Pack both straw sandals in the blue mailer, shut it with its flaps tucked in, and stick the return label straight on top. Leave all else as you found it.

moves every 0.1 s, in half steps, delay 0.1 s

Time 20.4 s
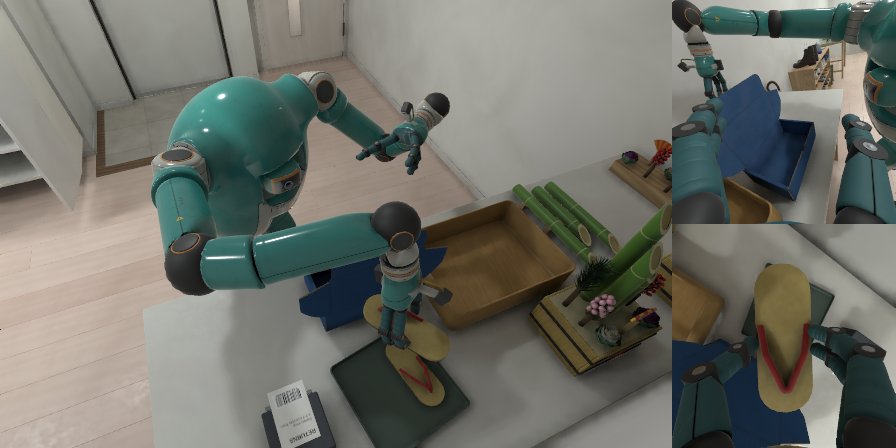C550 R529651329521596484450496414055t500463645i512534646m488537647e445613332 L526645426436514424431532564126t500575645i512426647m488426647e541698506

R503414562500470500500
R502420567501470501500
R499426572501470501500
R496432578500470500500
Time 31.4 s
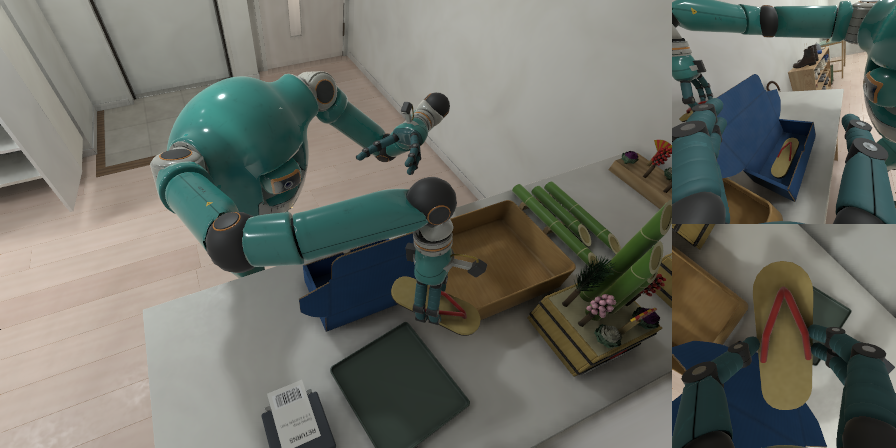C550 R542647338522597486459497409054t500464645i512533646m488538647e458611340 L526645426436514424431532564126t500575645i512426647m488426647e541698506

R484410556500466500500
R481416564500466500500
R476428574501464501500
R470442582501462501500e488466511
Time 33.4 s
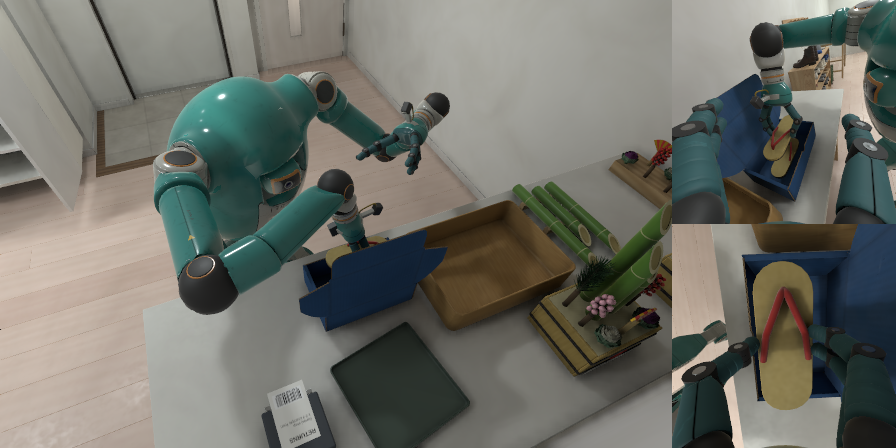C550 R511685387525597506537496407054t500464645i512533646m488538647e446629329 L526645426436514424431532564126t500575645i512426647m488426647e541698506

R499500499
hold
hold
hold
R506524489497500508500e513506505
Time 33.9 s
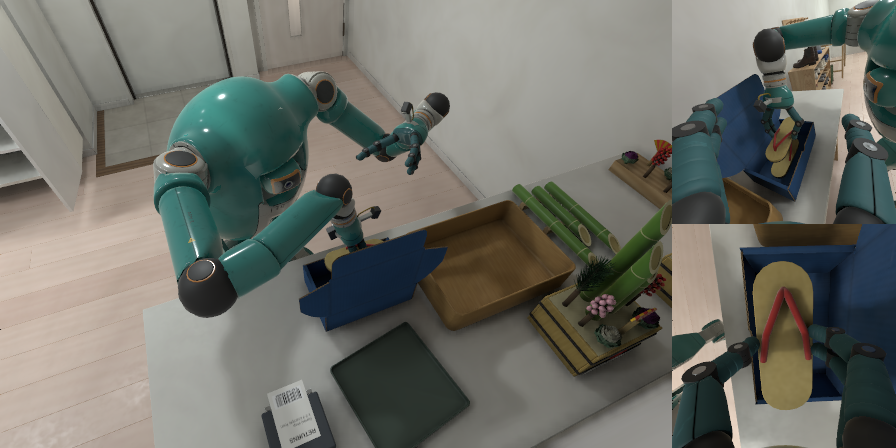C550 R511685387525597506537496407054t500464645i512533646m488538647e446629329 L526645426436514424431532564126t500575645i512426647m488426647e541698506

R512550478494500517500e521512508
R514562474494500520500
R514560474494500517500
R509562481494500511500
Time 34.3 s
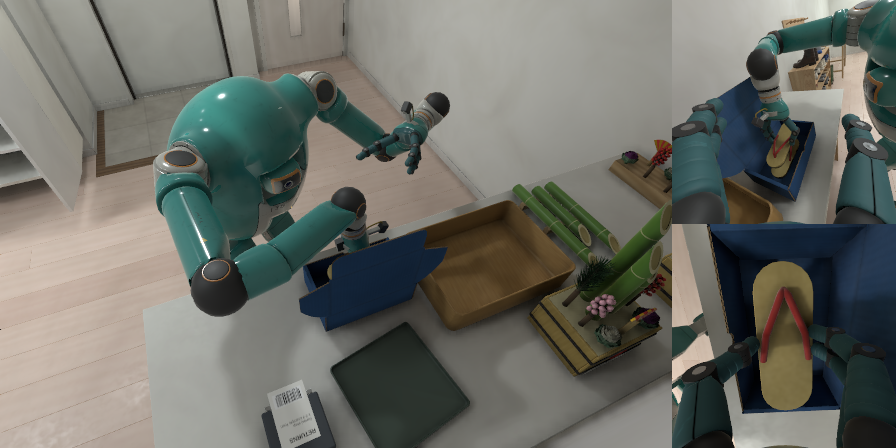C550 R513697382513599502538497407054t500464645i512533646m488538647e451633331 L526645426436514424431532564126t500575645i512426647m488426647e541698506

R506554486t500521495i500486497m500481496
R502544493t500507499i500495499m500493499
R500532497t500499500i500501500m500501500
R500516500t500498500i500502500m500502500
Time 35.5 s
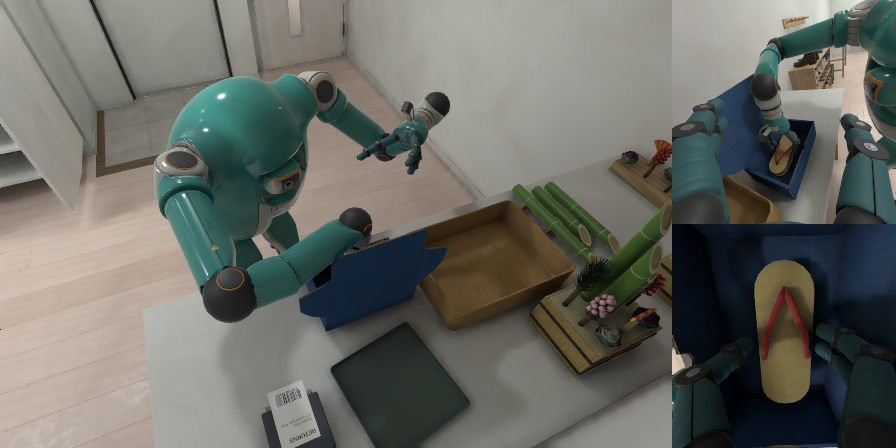C550 R514705380511599500538496407070t500456645i512543646m488543647e452638331 L529645427438518423430532564121t500570646i512432647m488432647e543696508

R497428511503500494500t500512501i500488501m500488500 L581490537526480484500t500490500i500511500m500511500
R492426518505500487500t500512500i500488500m500488500 L571494530528480483500t500493500i500511500m500511500
R488422522508500482500t500512500i500488500m500488500 L556500522528480483500t500495500i500511500m500511500
R488426522509500481500t500511500i500488500m500488500e467464487 L545504516526478481500t500495500i500511500m500511500
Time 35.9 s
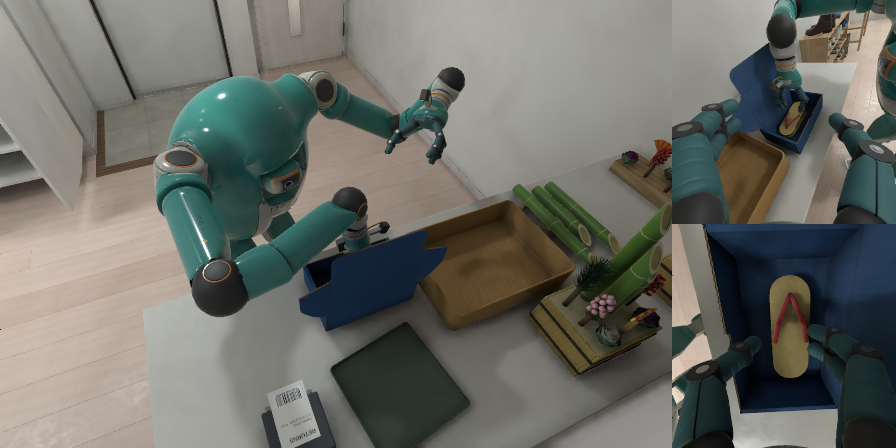C550 R513689384520598504537496407045t500468646i512531647m488532647e448630330 L545644434453540421425529559095t500558646i512447647m488447647e551683516

R492454515506500486500t500504499i500497499m500497499 L538508514525478483500t500494500i500511500m500511500
Rt500513496i500490498m500490498 L533508513526480484500t500492500i500511500m500511500
Rt500503500i500498500m500498500 L533510513528480483500t500491500i500511500m500511500
Rt500510497i500492498m500492498 L533514513528480483500t500491500i500512500m500512500
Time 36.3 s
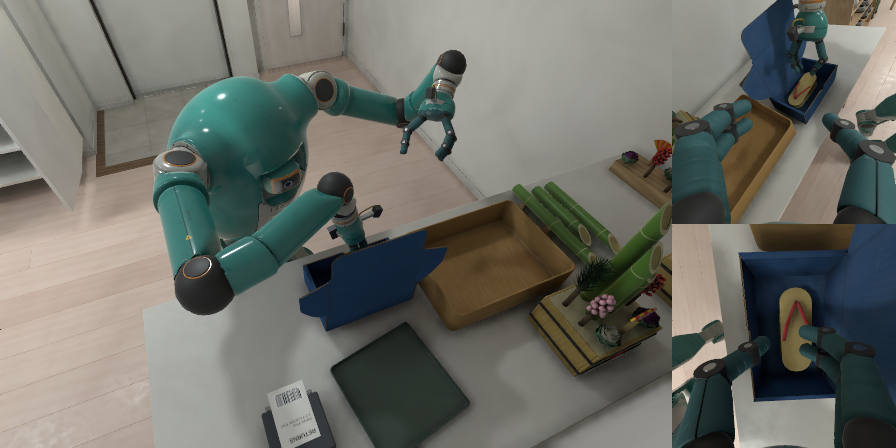C550 R512683386526596506537496407025t500480644i512522646m488522646e445627329 L553647437472560425420528553073t500550646i512460647m488460647e555672522

Rt500497502i500500501m500500501 L535514520528480483500t500491500i500512500m500512500
Ri500501501 L539512524525480483500t500491500i500511500m500511500e504444537
Rt500495502 L548512532525478483500t500492500i500506500m500506500e500436547
L559512541528478483500t500489500i500504500m500504500e497440541
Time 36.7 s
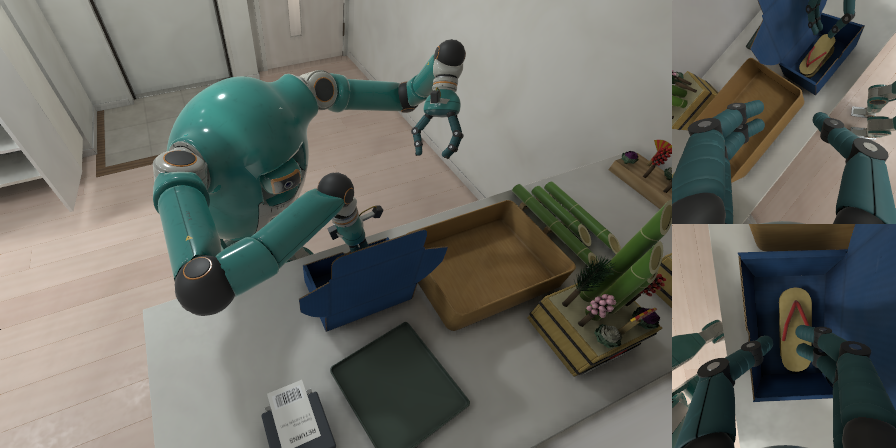C550 R512683386526596506537496407027t500478646i512521646m488522647e445627329 L562650442491576436416529546050t500539646i512472647m488472647e556660530

L569510548528480483500t500488500e493438542
L572508551525482483500t500492498i500507498m500507498e488434543
L545506534515488489500t500497500i500501500m500501500e490460528
L515502513t500498500i500499500m500499500
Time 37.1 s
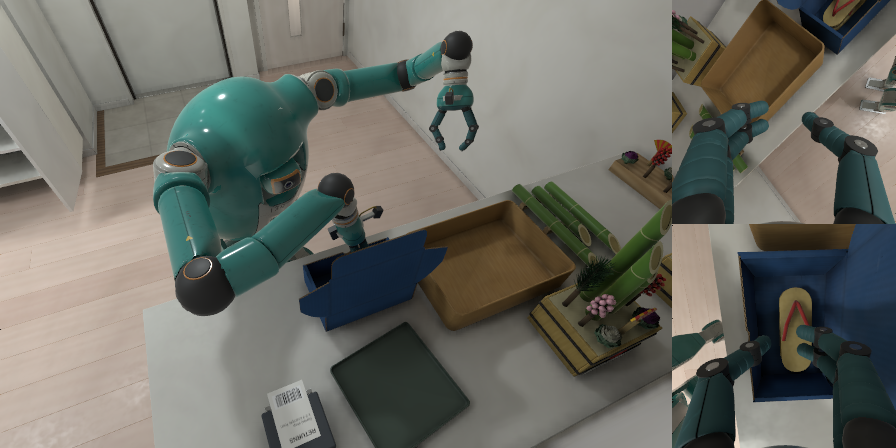C550 R512684386526596506537496407028t500477646i512522647m488522647e445628329 L576653451507586449414531540035t500528645i512477646m488477646e554649537

hold
hold
B500501499
L500498500 B496503493
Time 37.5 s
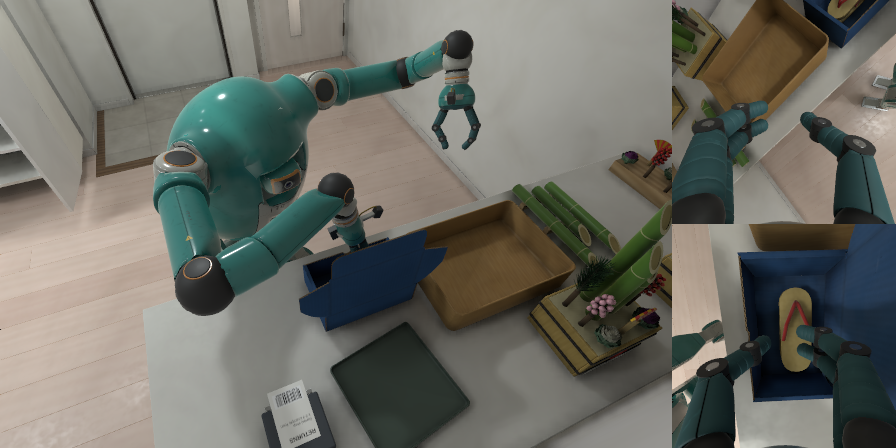C550 R512683386526596506537496407028t500477646i512522647m488522647e445627329 L576653452508586449414531540036t500527646i512474647m488474647e554649537

B490507482
B482513468
B476518455
B470523444
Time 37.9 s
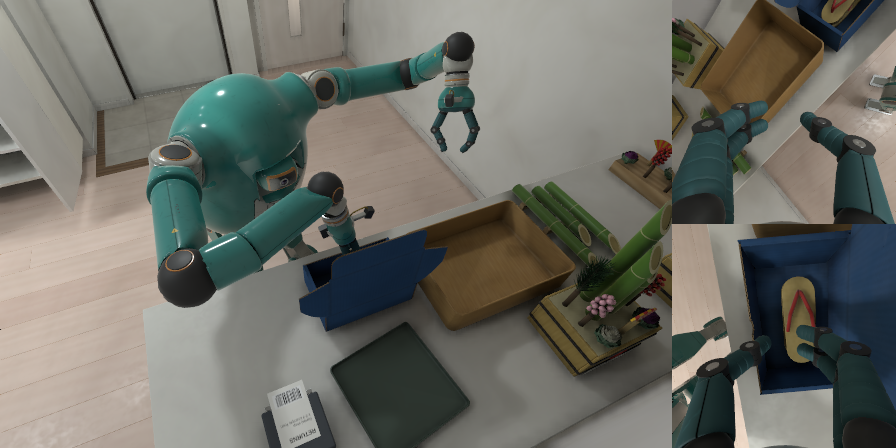C550 R503684387526596504529496404028t500477646i512522647m488522647e432627336 L573653447503586449418531547036t500527646i512474647m488474647e558649535

B466527435
B463530429
R500498503 L501500501500500500500 B461531425
B460532424
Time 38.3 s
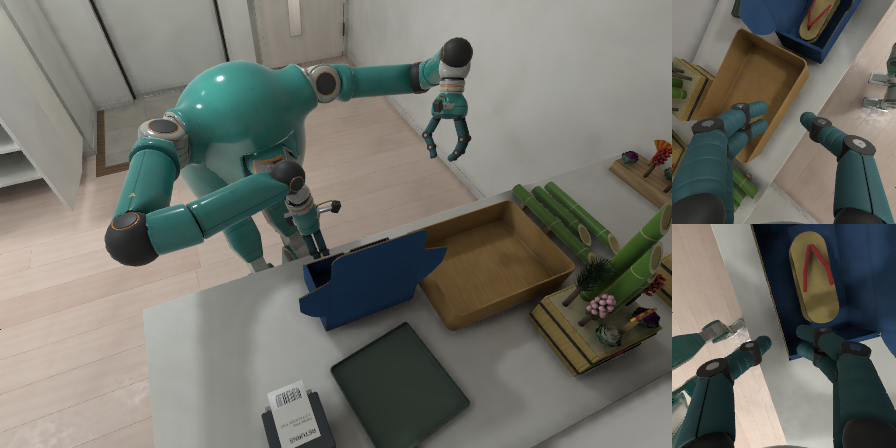C550 R482683395526596498509496400028t500477646i512522647m488522647e402627359 L563653439492586449429531563036t500527646i512474647m488474647e567648527

B461531425
B464529429
B467527436
B471523444
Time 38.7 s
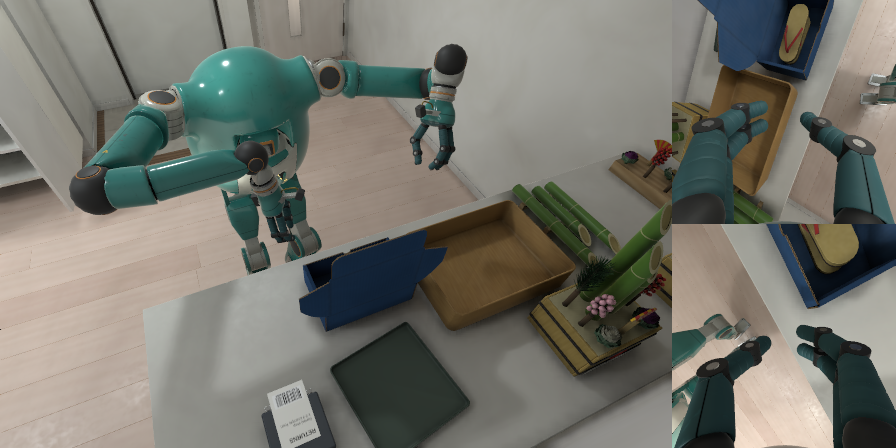C550 R463683406526596493487496401028t500477646i512522647m488522647e377627388 L551652432482586452444531577036t500527646i512474647m488474647e574648517

B476518454
B483513467
B490508481
hold
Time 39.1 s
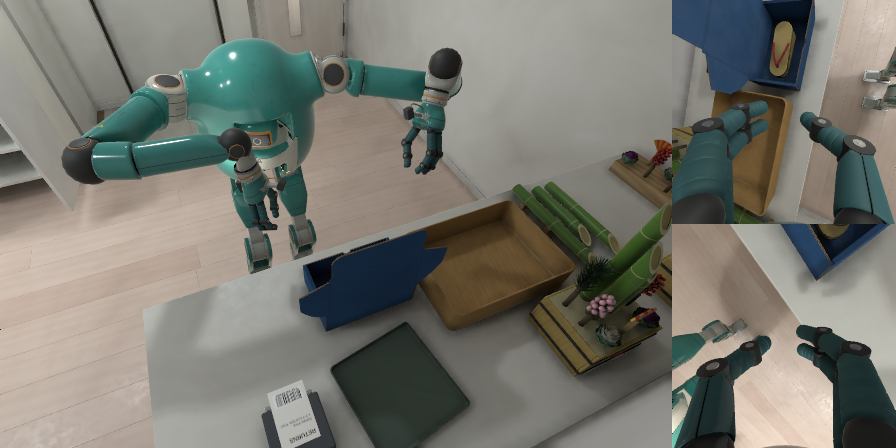C550 R455683413525596490477496403028t500477646i512522647m488522647e368627405 L545652430477586454453531582036t500527646i512474647m488474647e577648512

L500502497
hold
hold
hold
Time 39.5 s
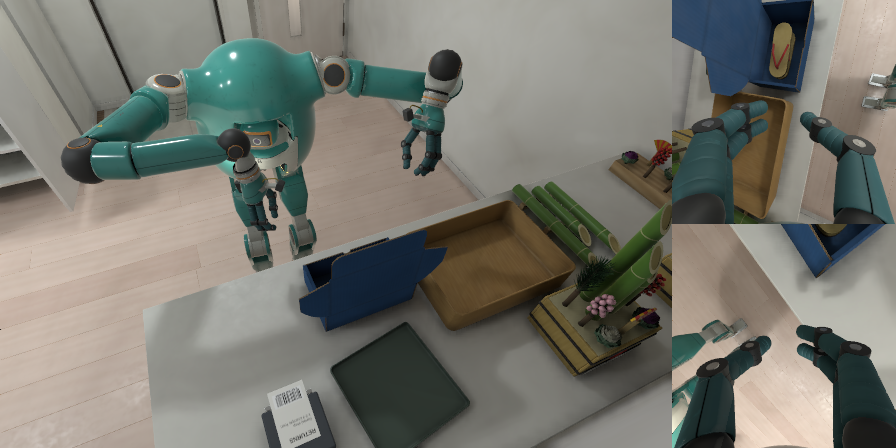C550 R455683413525596490477496403028t500477646i512522647m488522647e368627404 L545653429477586454453531582036t500527646i512474647m488474647e577649512

hold
hold
hold
R501500501
R503500506504502499500
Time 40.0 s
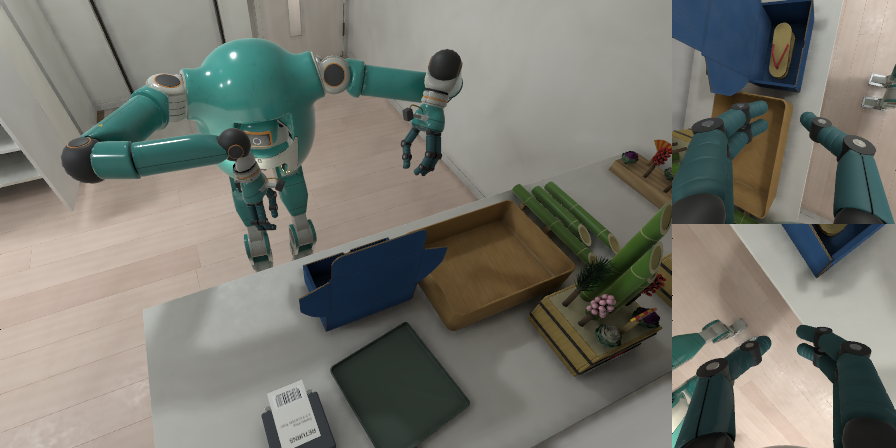C550 R455683413525596490477496403028t500477646i512522647m488522647e368627404 L545653429477586454453531582036t500527646i512474647m488474647e577649512

R507498513510504496500
R511498520516506494500e497502500
R516496529520510492500e500496500
R520492536526514490500e501494501
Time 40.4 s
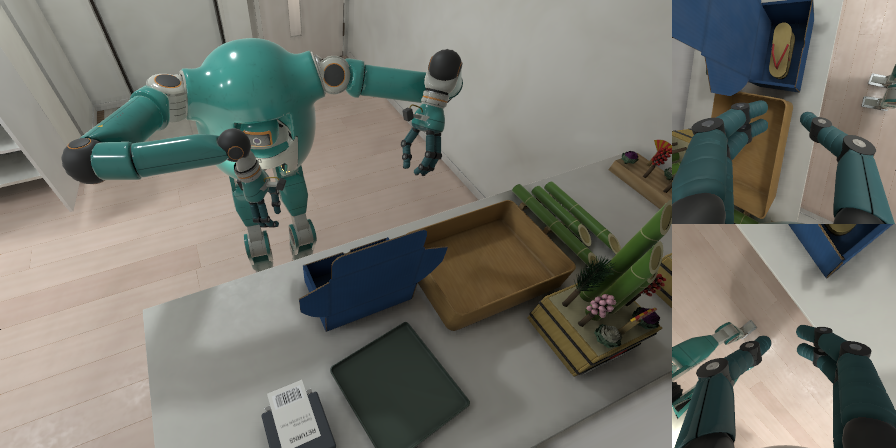C550 R457683416528596498474505404028t500477646i512522647m488522647e368628404 L545653429477586454453531582036t500527646i512474647m488474647e577649512

R525486542532516487500e499500501
R528482548539520486500e497504500
R533474554544524486500e499504499
R539464554549526485500e500500500
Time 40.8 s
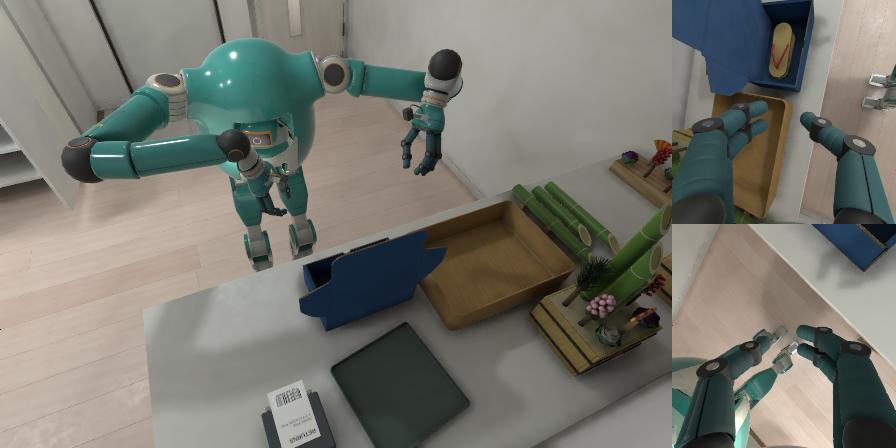C550 R464679428539590520461536415028t500477646i512522647m488522647e368628404 L545653429477586454453531582036t500527646i512474647m488474647e577649512

R543452553554530485500e499500501
R546444550561536484500e499504501
R551432543567540484500e497506500
R554420532573542487500e497504500
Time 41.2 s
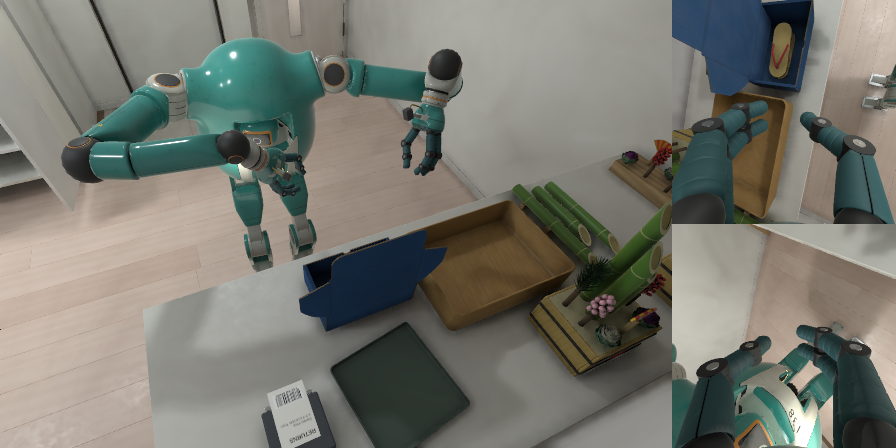C550 R474666439557570543450571451028t500477646i512522647m488522647e367628404 L545653429477586454453531582036t500527646i512474647m488474647e577649512

R557410518577544489500e497502500
R557404502581548490500e497504500
R556400484585550492500e497508500
R555394463589552494500e497506500
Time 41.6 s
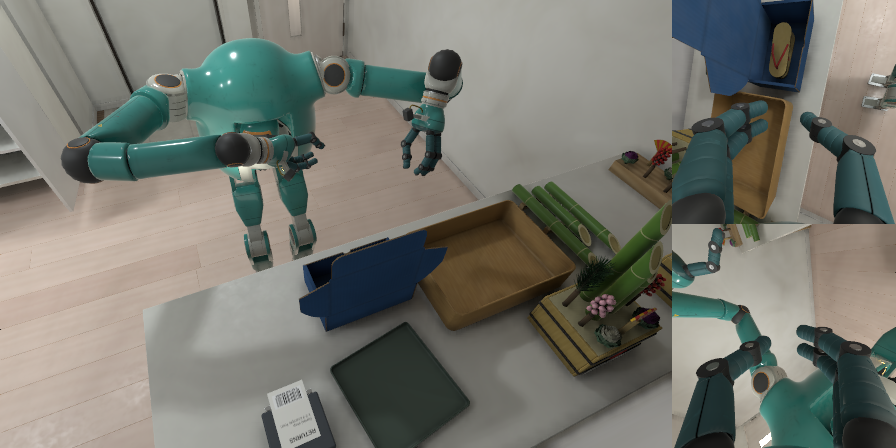C550 R487645441578535551450585517028t500477646i512522647m488522647e367628405 L545653429477586454453531582036t500527646i512474647m488474647e577649512

R553392445594552492500e500504500
R548394431598552491500e501506499
R540392419598552491500
R530402415599550493500
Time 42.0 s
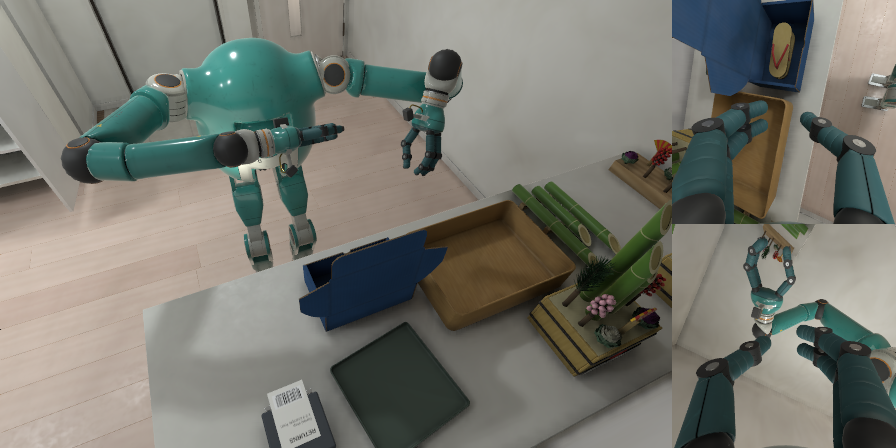C550 R497620426596499530475549583028t500477646i512522647m488522647e368627404 L545653429477586454453531582036t500527646i512474647m488474647e577649512

R519414414598546491500
R509436415597544492500
R499458416596544495500e509504498
R493482422593542498500e511504498
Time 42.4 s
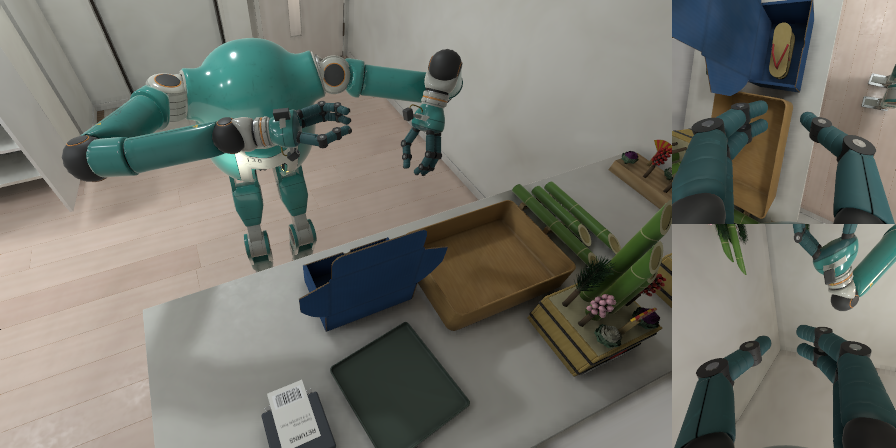C550 R500605407599486490507480598028t500477646i512522647m488522647e369626404 L545653429477586454453531582036t500527646i512474647m488474647e577649512

R486506429592538502500e509504498
R478520435590538503500e510498499
R472540444590538506500e510500499
R468548451589540508500e509502498
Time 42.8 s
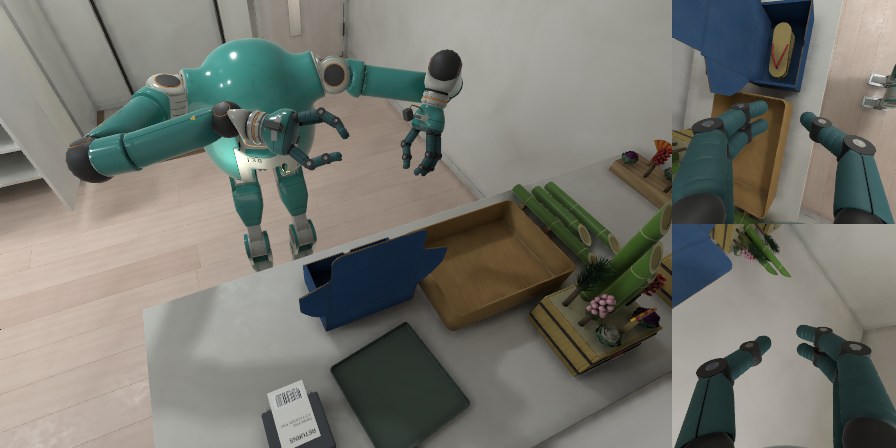C550 R495609392592505460530424558028t500477646i512522647m488522647e371627404 L545653429477586454453531582036t500527646i512474647m488474647e577648512

R462560456590540509500e509504498
R459564464587538509500e509506498
R457560477583538507500
R457558488579536509500
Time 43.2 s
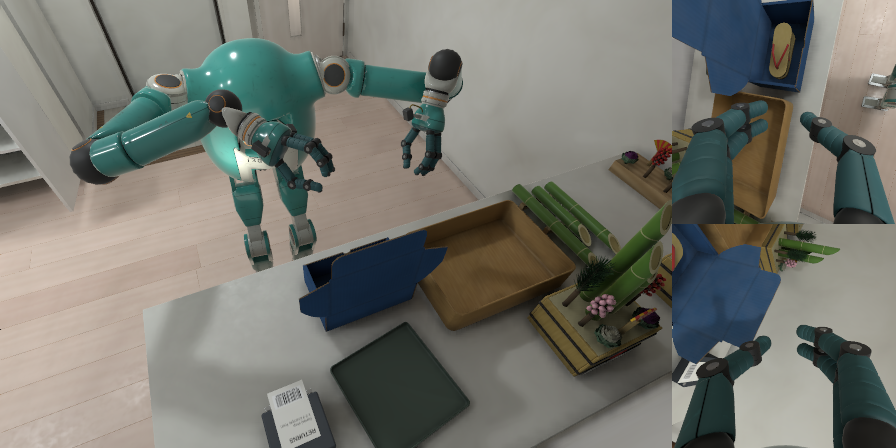C550 R486623384578540451541409491028t500477646i512522647m488522647e372628404 L545653429477586454453531582036t500527646i512474647m488474647e577649512

R459552500572534510500e507504499
R461546508565530511500e509508498
R463540516558526512500e509510498
R464534517549522512500
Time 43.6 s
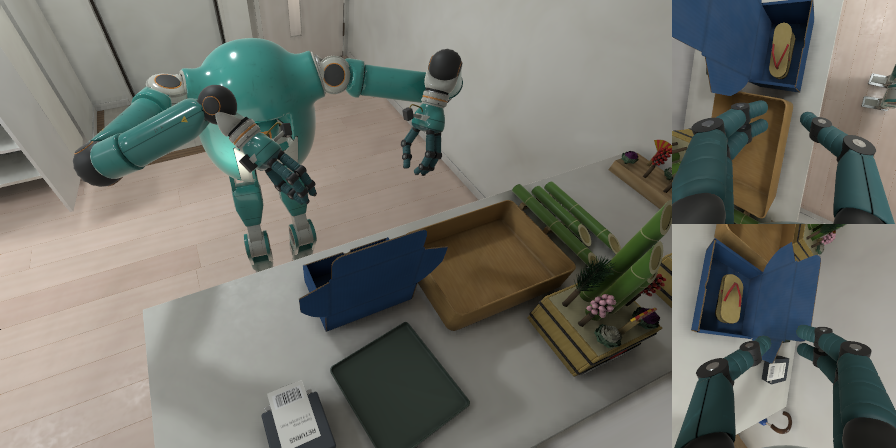C550 R477634386564567463539430440028t500477646i512522647m488522647e374630403 L545653429477586454453531582036t500527646i512474647m488474647e577649512

R470524520542518510500
R474520519536516510500
R478514518529512508500
R481510515521510508500e504506499
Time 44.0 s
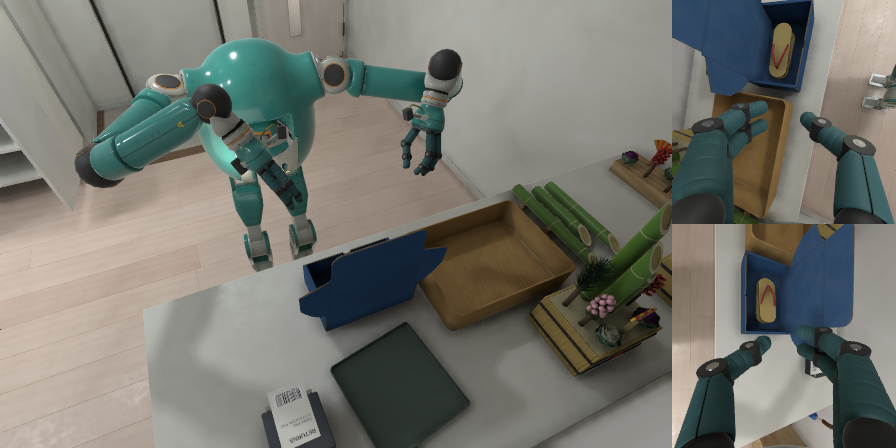C550 R471639390556579476535452420028t500477646i512522647m488522647e374630403 L545653429477586454453531582036t500527646i512474647m488474647e577649512

R485508511517506506500
R493504507510504505500
hold
R500500500500500500500
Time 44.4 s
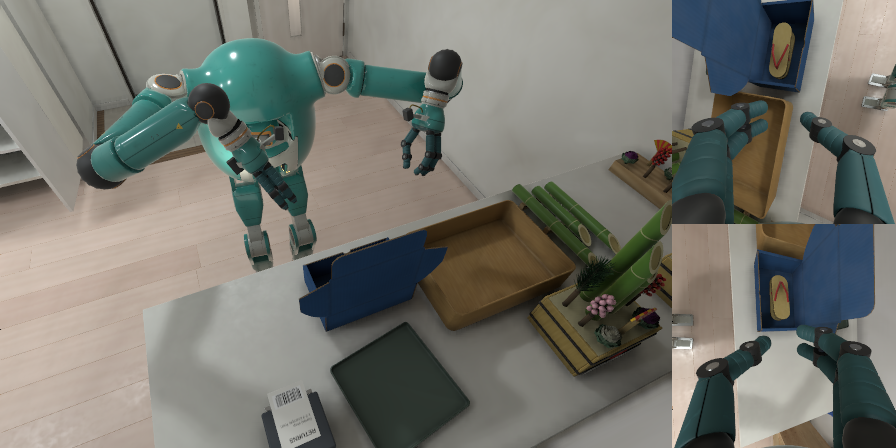C550 R469640392553583481533459415028t500477646i512522647m488522647e375630403 L545653429477586454453531582036t500527646i512474647m488474647e577649512

hold
hold
R532498476 L511508462
R563496453 L524516426
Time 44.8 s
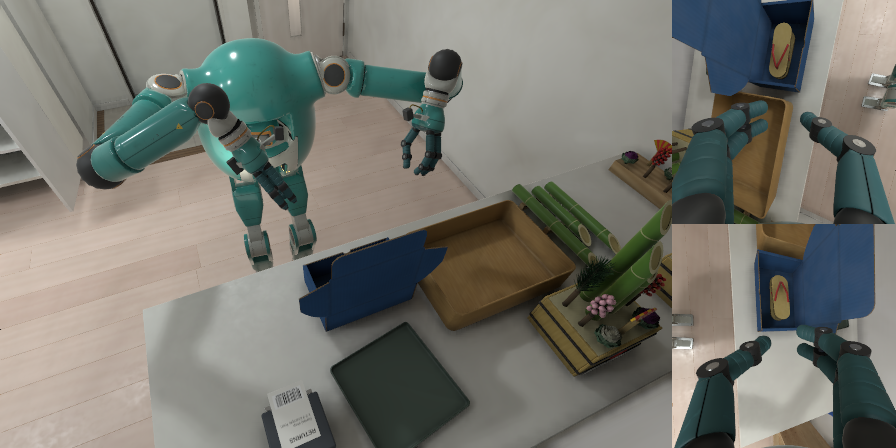C550 R471640390553583481533459415028t500477646i512522647m488522647e377630403 L546653427477586454453532582036t500527646i512474647m488474647e576648510

R576494438 L532522408
R570490435 L532522408
R566484433 L529520411
R563482433 L530518412
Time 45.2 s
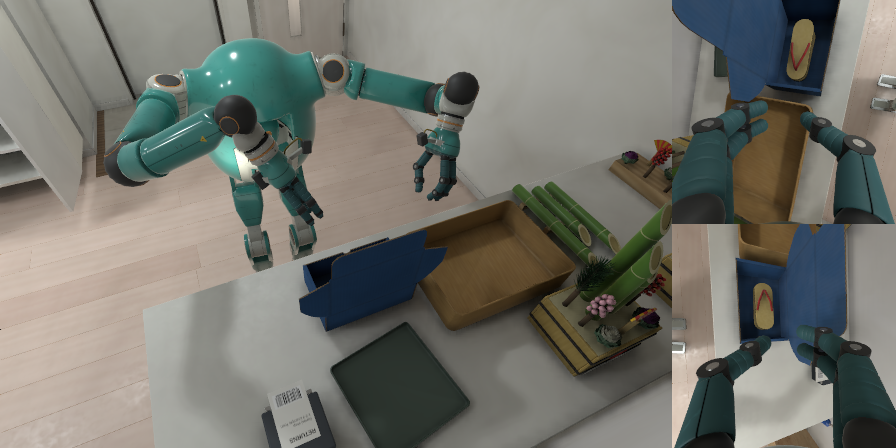C550 R487638376553583482533460415028t500477646i512522647m488522647e393627403 L553658407476586455453531583036t500527646i512474647m488474647e573649495

R564480430 L533520412
R562482432 L534520414
R553490443 L531520428
R546498455 L526518440
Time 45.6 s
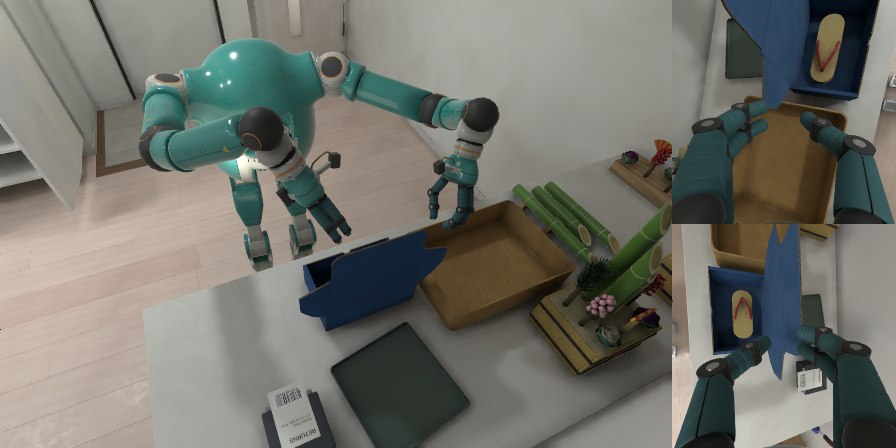C550 R499635363553583482534461414028t500477646i512522647m488522647e412620409 L559662389476586454453531583036t500527646i512474647m488474647e567648481

R540500463 L522516450500500497500
R525500477 L513510467
hold
R500500497 L501500499
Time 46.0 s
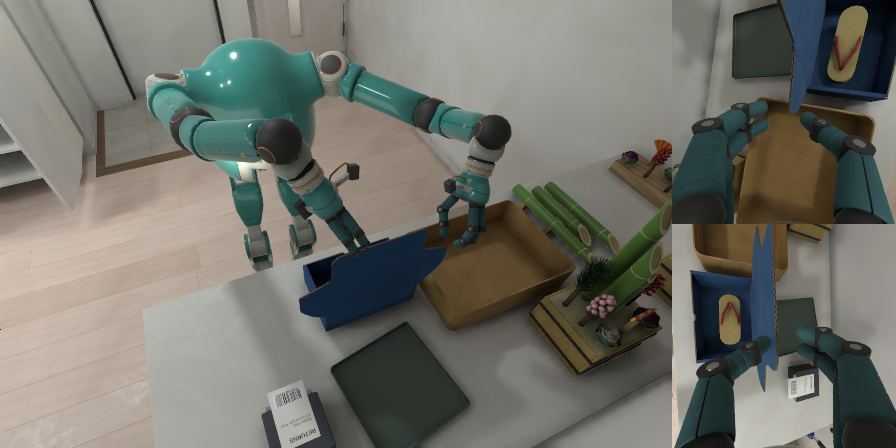C550 R505635358553583482533460415028t500477646i512522647m488522647e424616416 L562664382477586455453531583036t500527646i512474647m488474647e564647475

hold
hold
hold
R508518506t500502500i500499500m500499500
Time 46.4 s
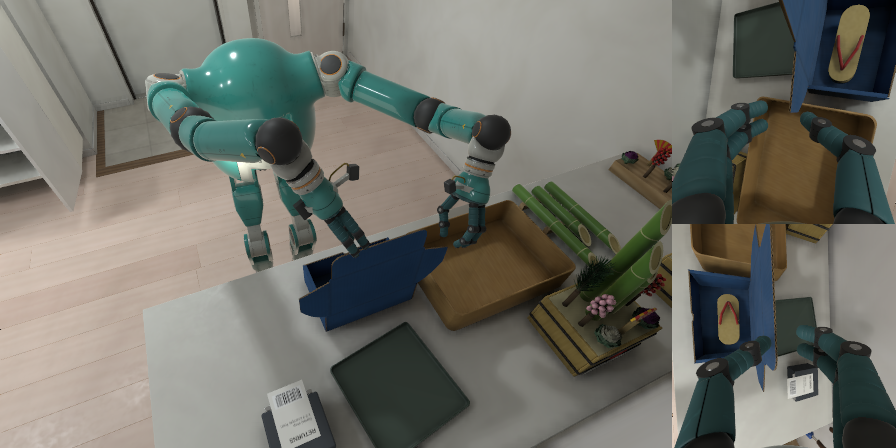C550 R504635358553583481533460415028t500477646i512522647m488522647e423616416 L563664382477586454453531583036t500527646i512474647m488474647e564647475

R515538510t500506498i500496499m500496499
R519546512t500503499i500498499m500498499
R519542512t500507498i500494499m500494499
R518542511t500503501i500497501m500496501
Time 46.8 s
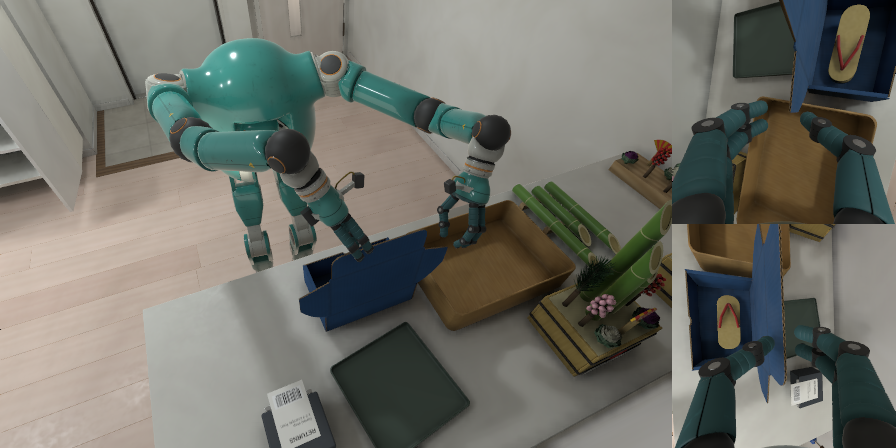C550 R508644360553583481533460415020t500482644i512518646m488519646e422623413 L562664382477586454453531583036t500527646i512474647m488474647e564647475

R515536508i500497501m500497501
R510522505t500502502i500496501m500496501
Rt500504500i500495500m500495500
Rt500505500i500494500m500494500
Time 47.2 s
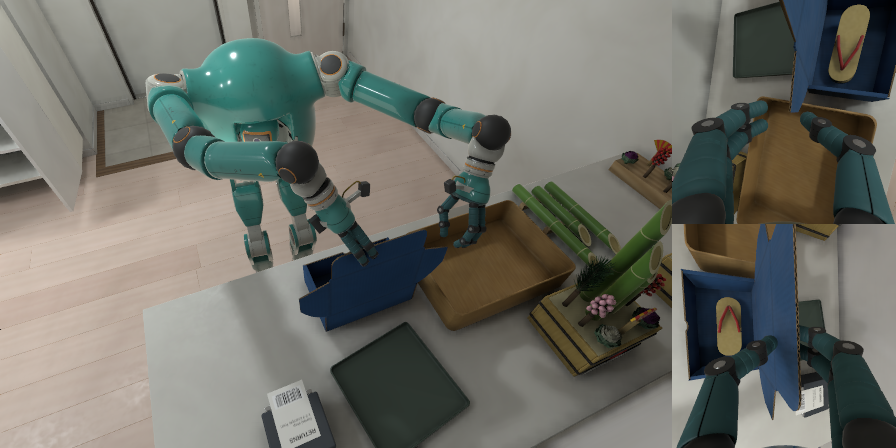C550 R510649361553583481533459415011t500486646i512514647m488514647e422626413 L563664382477586454453531583036t500527646i512474647m488474647e564647475

R499500499t500506500i500494500m500494500
Rt500505500i500494500m500494500
R500500500497500500500t500505500i500494500m500494500
R497502506487500495500t500507497i500493497m500494498e461512479
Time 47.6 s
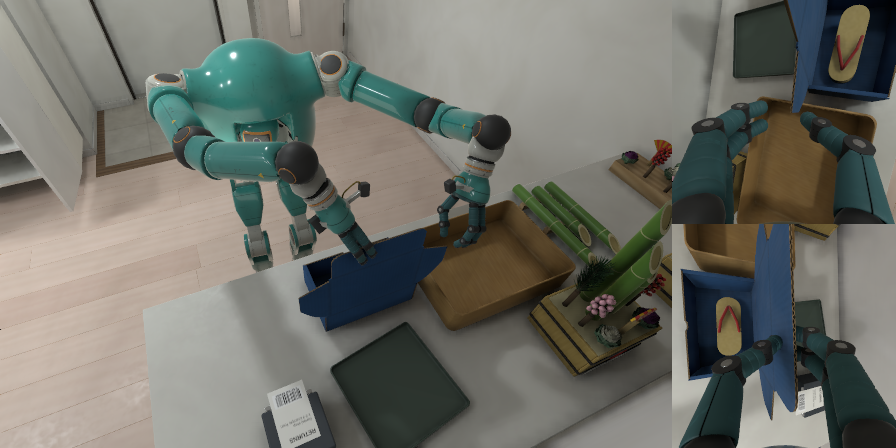C550 R510649361553583481533459415001t500490646i512510648m488507647e422626413 L563664382477586454453531583036t500527646i512474647m488474647e564647475

R495504513475500491500t500519489i500483491m500487492 Le496506496
R492506518469498487500t500529480i500475485m500479487
R492508518468498486500t500530480i500473485m500478487
R492508518468500486500i500472484
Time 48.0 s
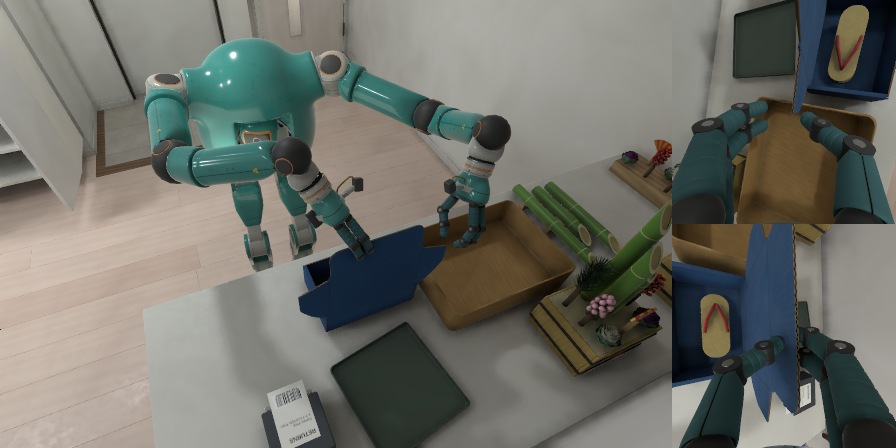C550 R509649363559572464529440426000t500493644i512510647m488506646e408632406 L562664382477586454453531583036t500527646i512474647m488474647e563647474

R494510520468498486500
R495512518467498487500
R495514515467498487500t500527482
R495518515467498487500
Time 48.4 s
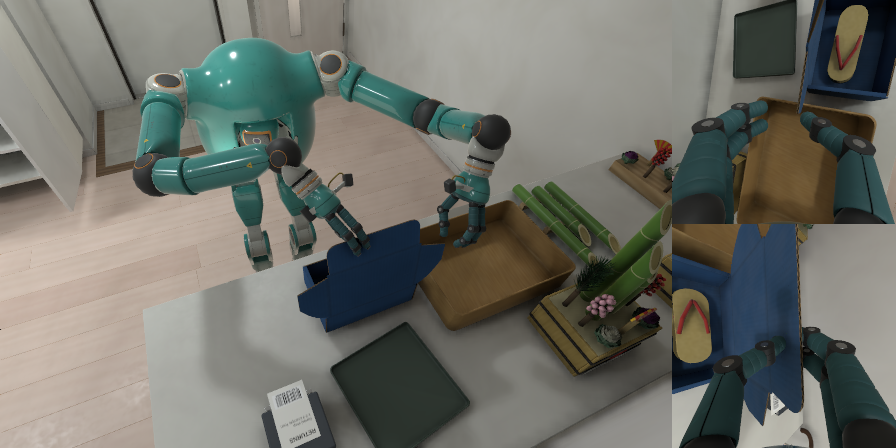C550 R508650367565558450523423440000t500494644i512511647m488506646e400637404 L562664382477586454453532583036t500527646i512474647m488474647e563647474

R495522515467500487500t500527483i500470483
R494528517467500487500e475544499
R495538518467500487500e477552502
R497548514468500489500
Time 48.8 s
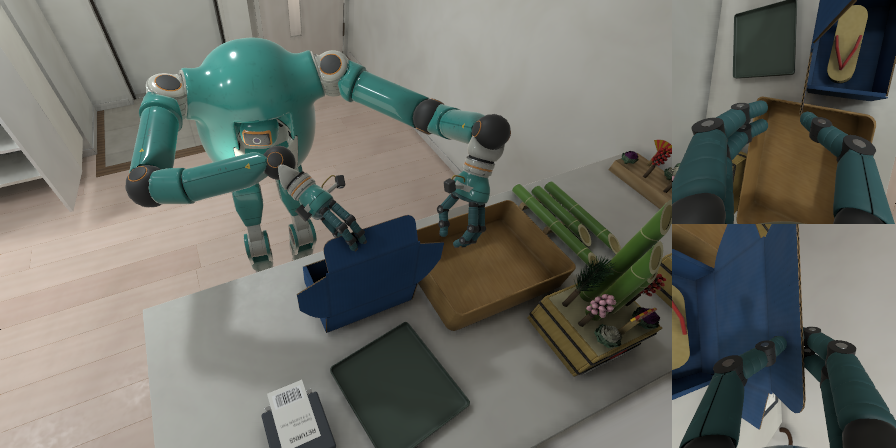C550 R506653371570534437513407465000t500495643i512511647m488507646e392647403 L562664383477586454453532583036t500527646i512474647m488474647e563647474

R498556510472500490500t500525484i500468482m500476487
R503564500478500493500
R506566495482500495500i500472484m500475486
R506552495489500497500i500475486
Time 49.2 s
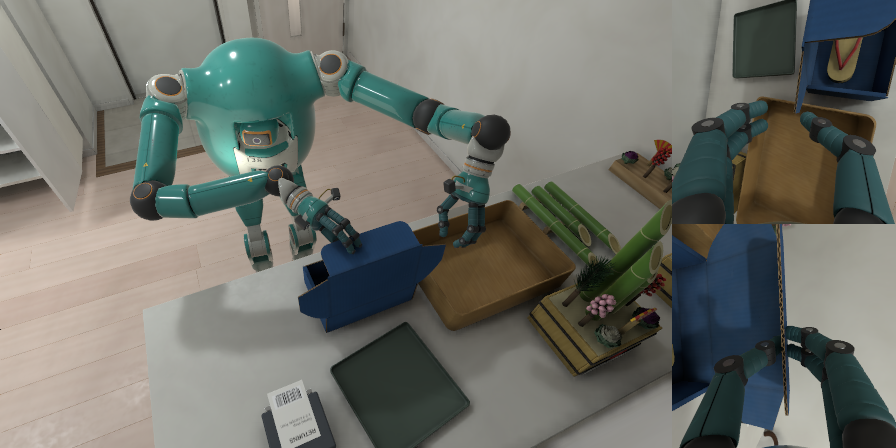C550 R505662372572516432506402483000t500493645i512506645m488508646e390661405 L562664382477586454453531583036t500527646i512474647m488474647e563647474

R504532496t500524485i500480489m500477488
R504516496511500506500t500511494i500491496m500489496
R503504497525500512500t500500499i500501500m500499500e506460489
R503492500528500512500t500499499i500502500m500500501
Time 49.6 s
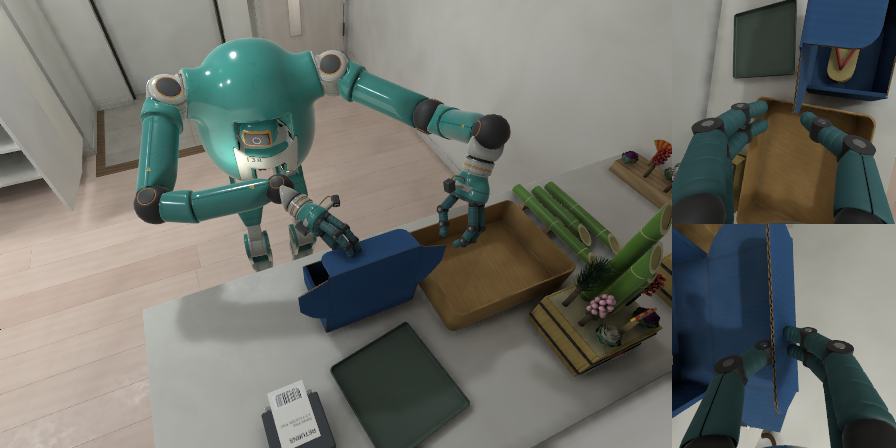C550 R505663372571520433508402479000t500492645i512507646m488510646e390660405 L562664382477586454453531583036t500527646i512474647m488474647e563647474

R503482500524500511500t500498499i500503500m500501500
R503474497524500511500t500497500i500503500m500502500
R503470492526500511500t500489500i500511500m500509499
R502468490528500512500t500488500i500514500m500512499e513438493
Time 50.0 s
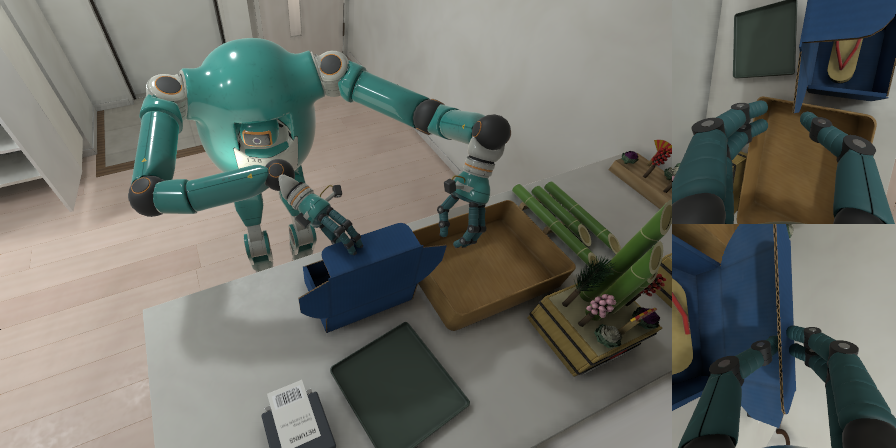C550 R506658372570536438514408462010t500487645i512513646m488515646e392650403 L562664382477586454453532583036t500527646i512474647m488474647e563647474

R499468493528500512500t500490501i500514500m500511500e512440495
R487464504524500511500i500508500m500504500e500450497
R471462516519500509500i500500501m500500501e486460497
R458458528513500505500e473466498
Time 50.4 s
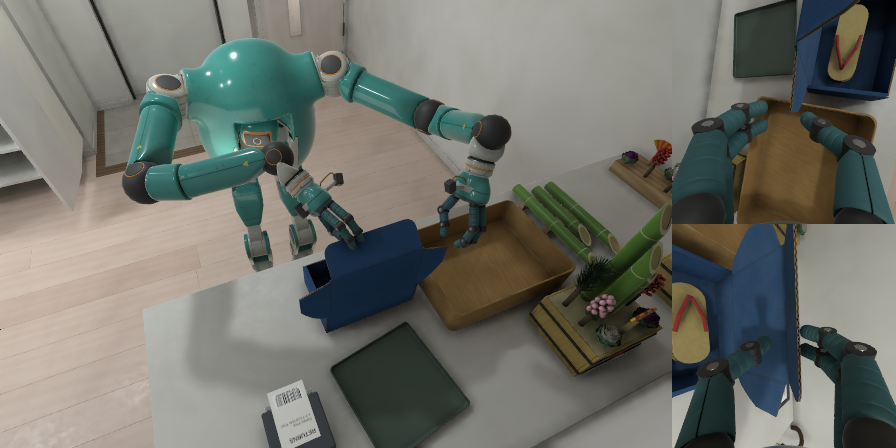C550 R503651373567551446521418447030t500477646i512526646m488524646e392639402 L563664382477586454453532582036t500527646i512474647m488474647e563647474

R455462534i500497500m500498500e465476497
R468472524i500498500m500499500e475482499
R487492509
hold
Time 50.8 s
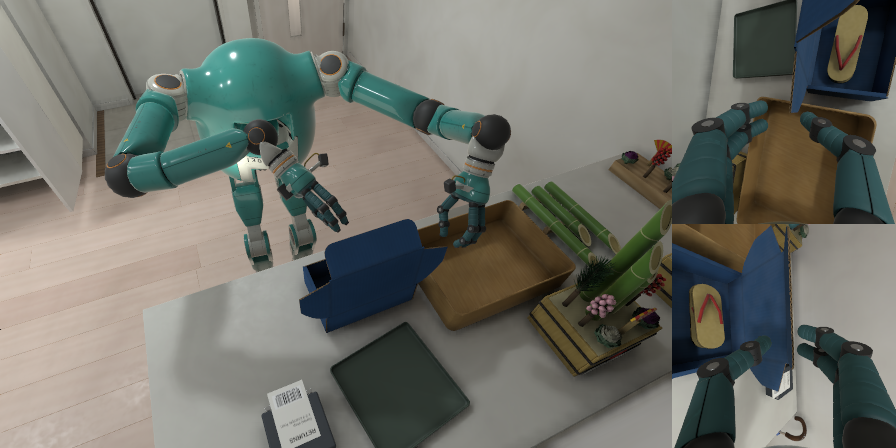C550 R496646378566553447521419445028t500477646i512523647m488522647e386636402 L562664382477586454453531583036t500527646i512474647m488474647e563647474

hold
hold
hold
R465496477514502501500t500496500i500504500m500504500
R431494455528504501500
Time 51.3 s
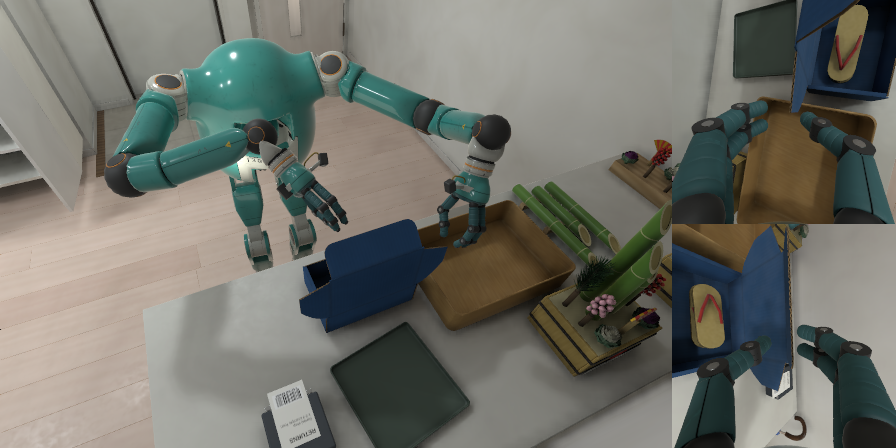C550 R496646378566554448522420444028t500477646i512522647m488522647e384636402 L563664382477586454453531583036t500527646i512474647m488474647e563647474

R415498437535504500500m500503500
R423510435535504500500
R435522427537504501500
R448534423537504501500
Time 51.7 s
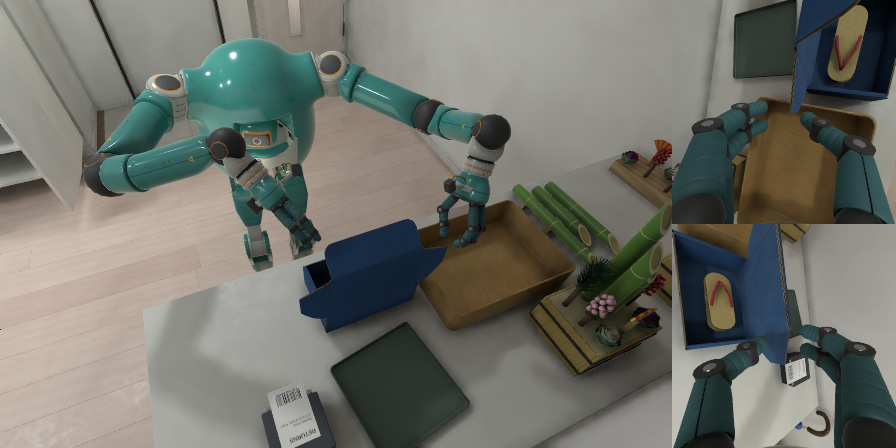C550 R480646367565564459519434428035t500473646i512526647m488526647e374636403 L562664382477586454453532583036t500527646i512474647m488474647e563647474

R459546421535504500500
R472558425534504501500
R492570439534504501500
R510572455531504501500
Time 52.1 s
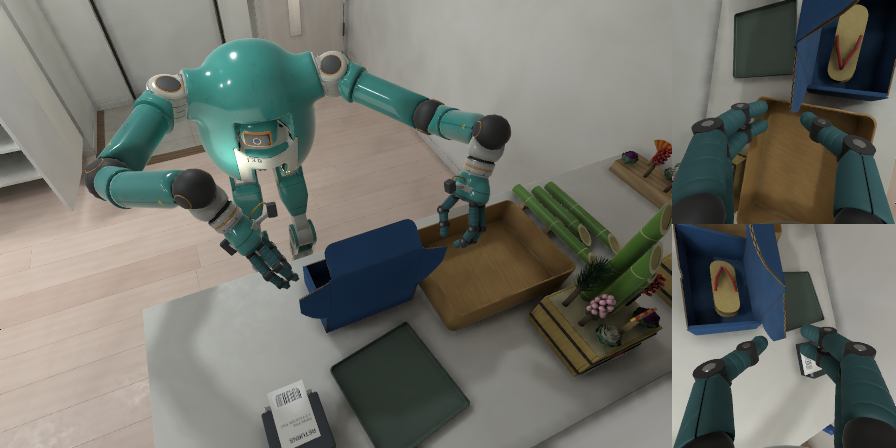C550 R471657349564574478517458411036t500473646i512526647m488526647e378641402 L562664382477586454453531583036t500527646i512474647m488474647e563647474

R509548475520504501500
R503516492
hold
hold
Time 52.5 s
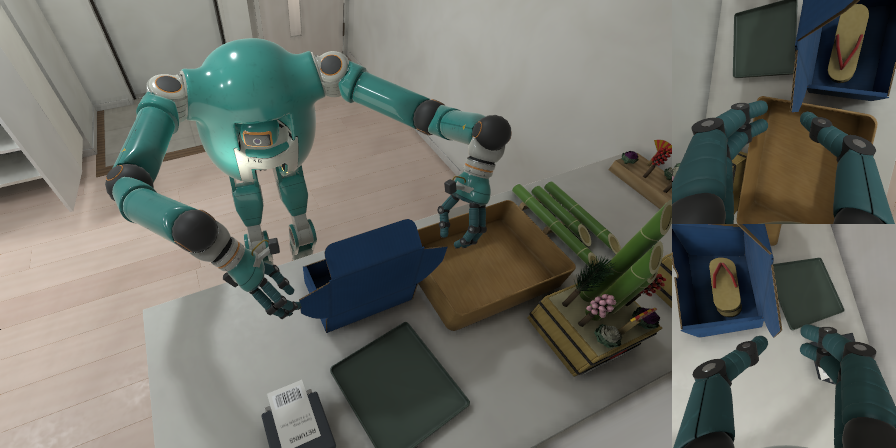C550 R473665345564576486516470406036t500473646i512526647m488526647e384643402 L563664382477586454453531583036t500527646i512474647m488474647e563647474

hold
hold
hold
R513518502t500505500i500495500m500495500 L492522497497498500500t500495500i500504500m500504500
R527538505500498500500t500506500i500494500 L483542491i500505500m500505500
